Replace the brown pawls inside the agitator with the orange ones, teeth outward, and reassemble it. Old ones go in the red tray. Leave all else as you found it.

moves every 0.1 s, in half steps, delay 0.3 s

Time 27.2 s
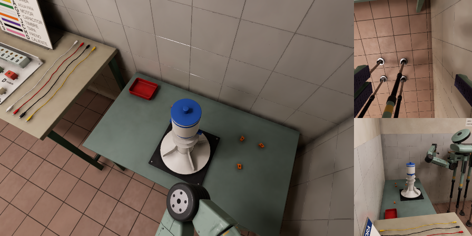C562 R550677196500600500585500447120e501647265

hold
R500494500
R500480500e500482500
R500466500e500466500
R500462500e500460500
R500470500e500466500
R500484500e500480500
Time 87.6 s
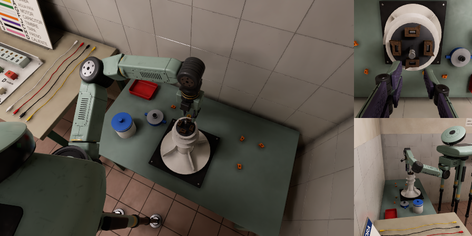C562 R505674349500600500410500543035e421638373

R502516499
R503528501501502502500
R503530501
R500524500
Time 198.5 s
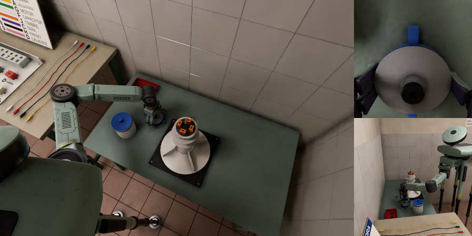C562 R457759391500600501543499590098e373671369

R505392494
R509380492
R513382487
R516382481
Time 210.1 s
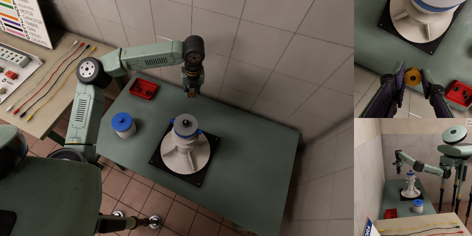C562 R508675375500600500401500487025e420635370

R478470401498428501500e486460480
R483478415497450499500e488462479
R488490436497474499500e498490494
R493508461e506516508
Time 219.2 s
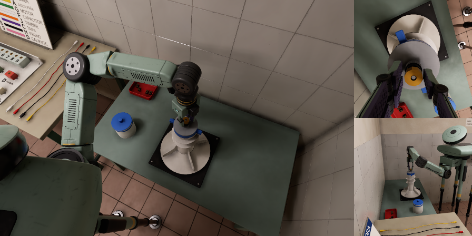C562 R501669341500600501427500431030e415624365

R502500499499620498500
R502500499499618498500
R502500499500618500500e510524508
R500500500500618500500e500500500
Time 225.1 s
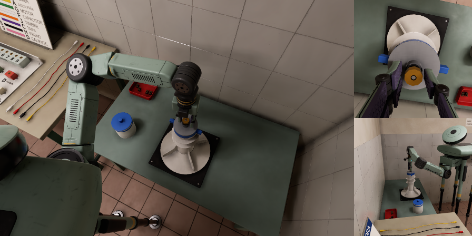C562 R501670340500600500401500517035e416627367

R500502500500430500500
R498500501500476500500
R500498500500540500500
R503498501500590500500
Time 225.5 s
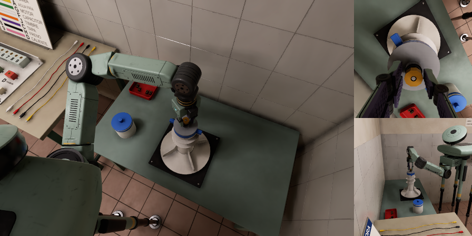C562 R501670340500600501419501441031e416627367

R503500501500614500500e520552523
R503500501499616498495
R503500501499618498500e512530511
R502500499500616500500e508514504
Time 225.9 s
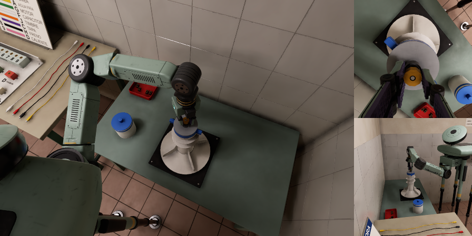C562 R501670340500600500403500474025e417629368

R502500499500616500500e502500499
R502500499500620500500e500500500
R502500499500620500500e500500500
R502500499500618500500e499496498
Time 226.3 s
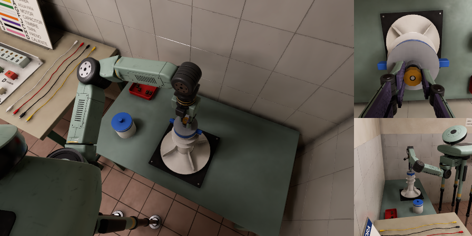C562 R501670341500600500418500557025e420636370

R502500499500616500500e500500500
R500500500500616500500e500498500
R500500500500616500500e503502501
R500500500500616500500e497498499
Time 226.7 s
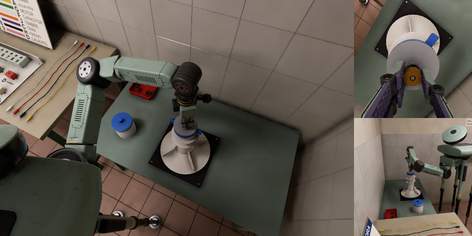C562 R501670340500600500493500600025e420635370

R500500500500616500500e504508502
R500500500500618500500e503504501
R500500500500616500500e500500500
R500500500500614500500e500500500
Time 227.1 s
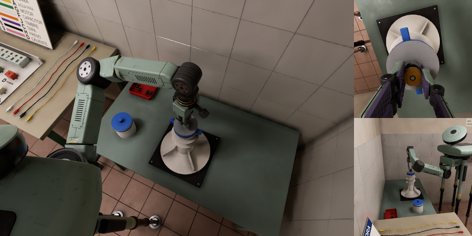C562 R501670340500600500571500570025e420636370

R501500502500614500500e499494498
R501500502500614500500e500500500
R501500502500614500500e502498499
R501500502500616500500e500500500
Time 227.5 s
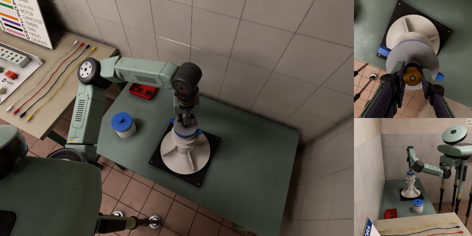C562 R501670340500600500599500490025e420636370

R501500502502618499500e502498499
R501500502502614499500
R501500502500614500500e505512504
R501500502500608500500e503504501
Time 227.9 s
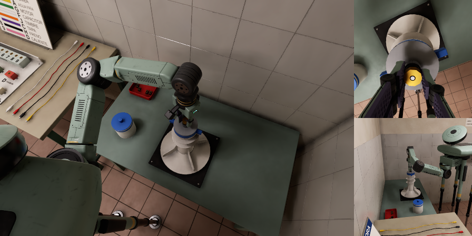C562 R501670340500600500557500418025e420636370

R503500501500568500500
hold
hold
hold
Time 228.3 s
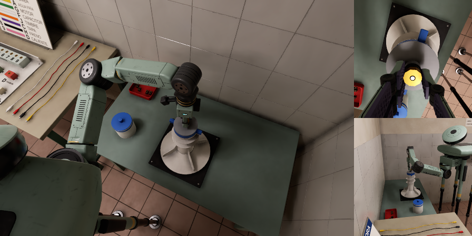C562 R501670340500600500481500402025e421638371

R500500500500500500500
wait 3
R503500501500496500510
R503500501501484497500
R503500501501446497500
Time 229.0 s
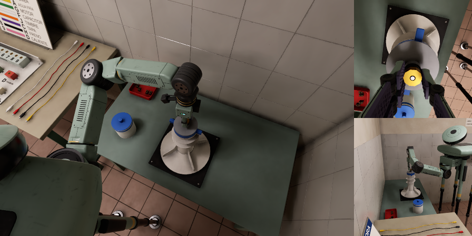C562 R501670340499600500476500403025e421639371

R500498500500408500500
R500498500498388501500
R500500500500386500500
R498500501500388500500e487470487
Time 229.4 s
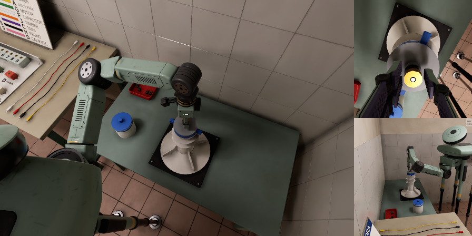C562 R501670340500600500504500400035e420637371

R500500500500388500500e492480491
R500500500500386500500e499496498
R500500500500384500500e497498499
R500500500499386498500e497500499
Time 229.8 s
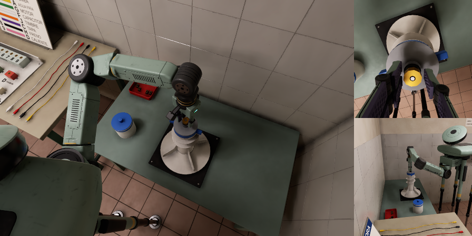C562 R501670340500600500578500437035e417629367

R500500500500388500500e501508504
R500500500500386500500e500500500
R500500500500386500500e500498500
R500500500500388500500e498500501
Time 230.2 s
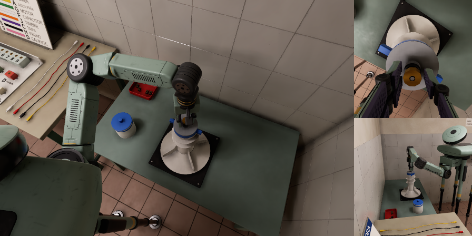C562 R501670340500600500598500518035e417627367

R500500500500384500500e497498499
R500500500500384500500e501504502
R500500500500388500500e498502501
R500500500500386500500e497498499
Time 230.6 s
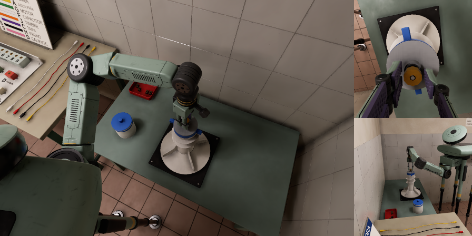C562 R501670340500600500550500587035e417628367

R500500500500386500500e501506502
R500500500500384500500e500500500
R500500500500386500500e500498500
R500500500500386500500e499496498
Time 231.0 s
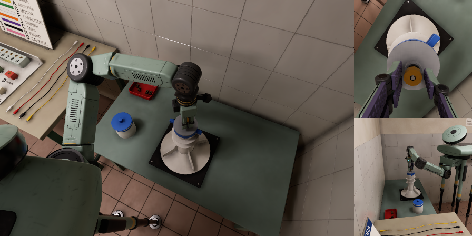C562 R501670340500600500467500595035e417628367

R500500500500388500500e499498498
R500500500500388500500e501506502
R500500500500386500500e500500500
R500500500500384500500e499496498
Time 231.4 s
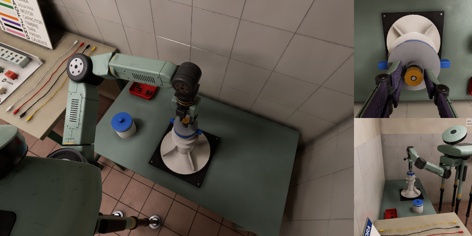C562 R501670340500600500407500537035e417628367

R500500500500394500487
R500500500500430500500e493480490
R500498500500478500500
R500500500500540500500
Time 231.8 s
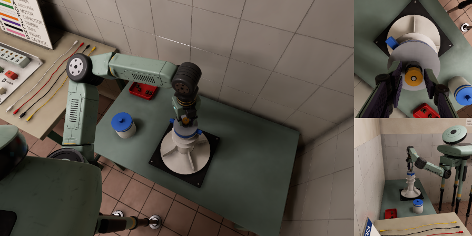C562 R501670340500600500411500454035e416627367

R501500502500590500500
R503500501500614500500e520552523
R503500501499618498495
R503500501499618498500e515538514
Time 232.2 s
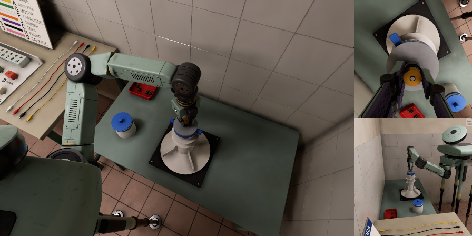C562 R501670340500600500411500455025e416626366

R503500501500618500500e509518506
R503500501500618500500e500500500
R503500501500620500500e503504501
R503500501499620498500e500500500
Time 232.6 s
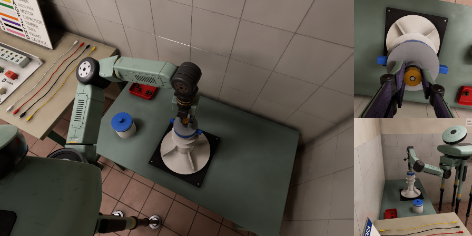C562 R501670340500600500408500538025e420636370

R503500501499618498500e500500500
R502500499502616499500e500500500
R502500499502618499500e500498500
R502500499500618500500e501502502
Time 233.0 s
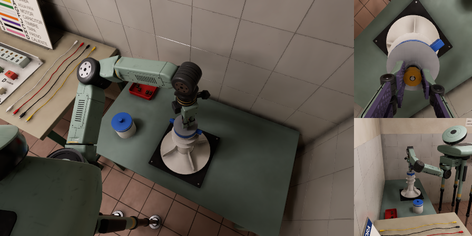C562 R501670341500600499470500595025e420636370

R502500499500618500500e499496498
R502500499500614500500e503504501
R500500500500616500500e498502501
R500500500500618500500e503502501
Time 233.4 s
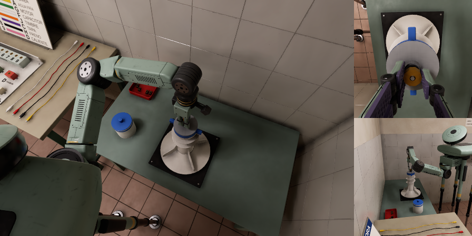C562 R501670340500600500554500584025e420636370

R500500500500618500500e500500500
R500500500500616500500e500500500
R500500500500616500500e500500500
R501500502500616500500e499496498
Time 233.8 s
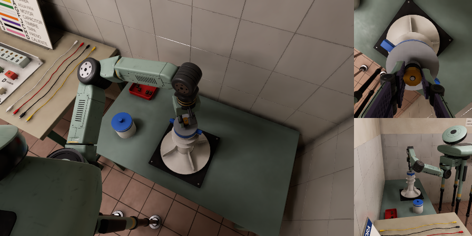C562 R501670340500600500599500513025e420636370

R501500502500616500500e500500500
R501500502500616500500e499496498
R501500502500616500500
R501500502502616499500e510524508
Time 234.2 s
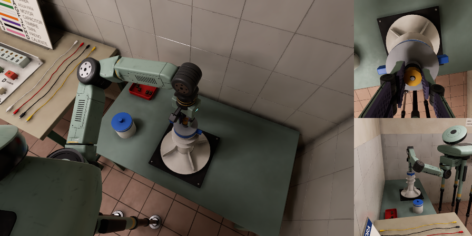C562 R501670340500600500573500432025e420636370

R501500502502606499500e501504502
R501500502500566500500
R501500502500524500500
hold
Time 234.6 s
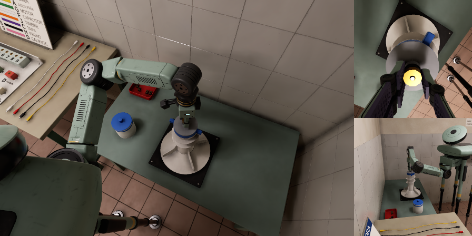C562 R501670340500600500496500400025e421639371

hold
R503500501500494500510
R503500501500484500500
R501500502500448500500
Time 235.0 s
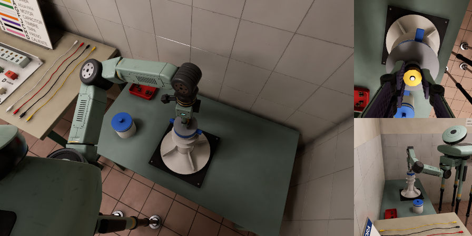C562 R501670340500600500476500403025e421639371

R498500501500412500500e479460487
R500500500500394500500
R500500500500392500500
R500500500500392500500e490480492
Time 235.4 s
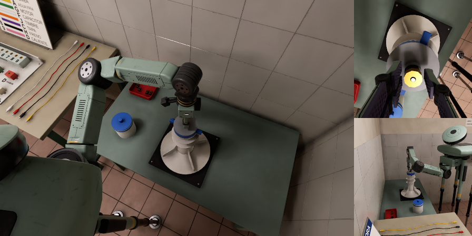C562 R501670340500600500503500400035e421637370

R500500500500392500500e493484493
R500500500500392500500e498494497
R500498500500390500500e497498499
R500500500500390500500e498502501
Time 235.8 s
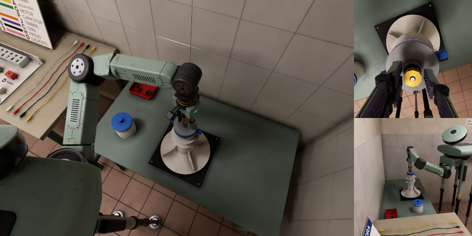C562 R501670340500600500575500434035e417628367

R500500500500392500500e501504502
R500500500500392500500e498500501
R500500500500390500500e501502502
R500500500500388500500e497500499
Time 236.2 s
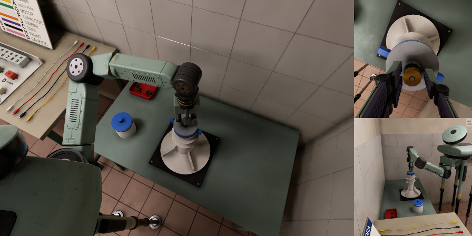C562 R501670340499600500599501510035e417627367

R500500500500392500500e500500500
R500500500500392500500e501504502
R500500500500394500500e497498499
R500500500500390500500e500502500
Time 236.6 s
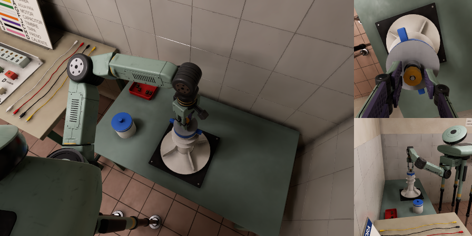C562 R501670340500600500560500580035e417628367

R500498500500396500480e496496498
R500500500500432500500e499498498
R498500501500476500500
R500500500500532500500e511526512
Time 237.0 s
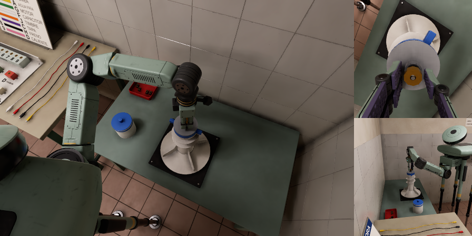C562 R501670340500600500484500599035e417628367

R500500500500578500500
R500500500500598500500
R500500500500600500500
R500500500500600500500e508524509
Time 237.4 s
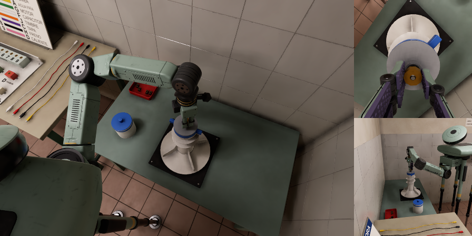C562 R501670340500600500482500598025e417629368

R500500500500598500500e502498499
R500500500500598500500e500500500
R501500502500600500500e496494498
R501500502500600500500e500500500
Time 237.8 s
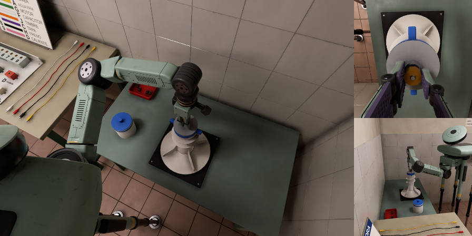C562 R501670340500600500554500584024e421637371

R501500502500596500500e497496499
R501500502500584500500e500498500
R501500502500570500500
R501500502500560500500e498492497
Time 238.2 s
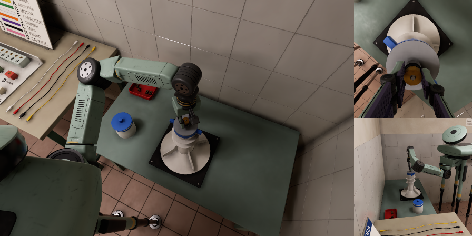C562 R501670340500600500597500525024e420636370

R501500502500554500500
R502500503500550500500e500502500
R502500503500544500500
R502500503500536500500
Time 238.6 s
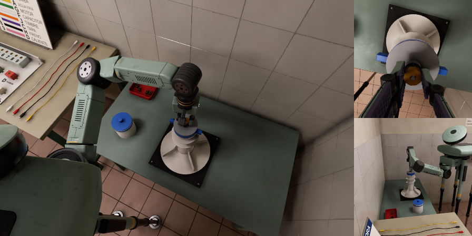C562 R501670340500600500596500474024e420636370

R502500503502530499500e500498500
R502500503502518499500
hold
hold
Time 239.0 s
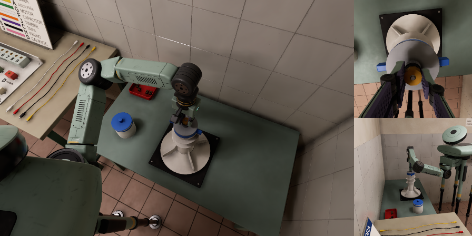C562 R501670340500600500584500446024e421638371

R500500500500500500500
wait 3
R501500502500500500512
hold
hold
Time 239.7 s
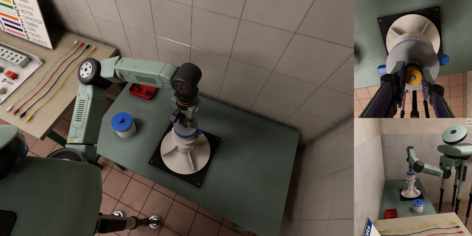C562 R501670340500600500581500441024e420637371

hold
hold
hold
R500476500
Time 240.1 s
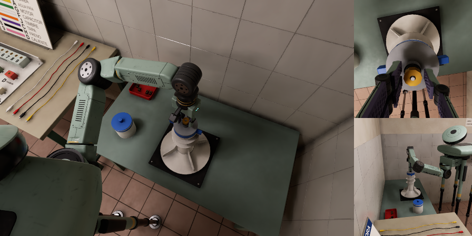C562 R501670340500600500581500441037e420637371

R497454502
R485454506
R469472511500498500540
R444496521500496500540
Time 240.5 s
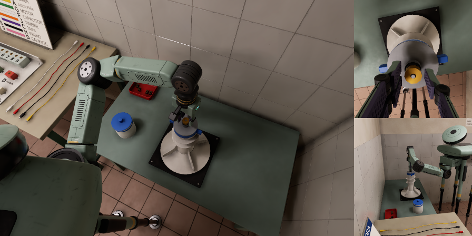C562 R501667341500600500581500441037e421636370

R422520531500496500540e405498502
R407540537500496500540e381506499
R399554537500496500540e380526498
R399564537500494500540e376522485
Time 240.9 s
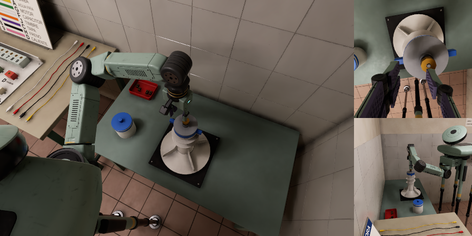C562 R492663344500600500582500443046e414634370

R402566538501494502540e380526478
R401568536501494502540e380518463
R404570537498494501535e386524457
R406568536498494501500e396540457
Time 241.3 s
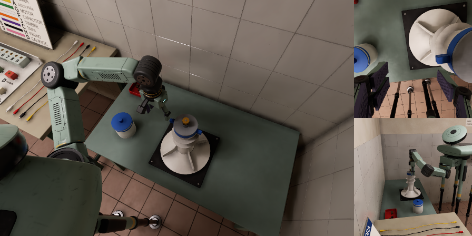C562 R470675352501600501584500446081e388637369

R404570534500494500500e406556455
R406570536501494502500e407560450
R406572536501496502500e417558443
R408572536501496502500
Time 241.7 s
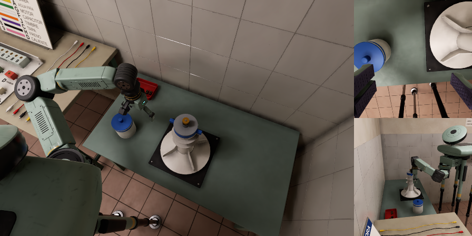C562 R449691360501600500586499450115e363645360

R412574534501494502500
R421574530501494502500
R432572525
R454562517501498502500
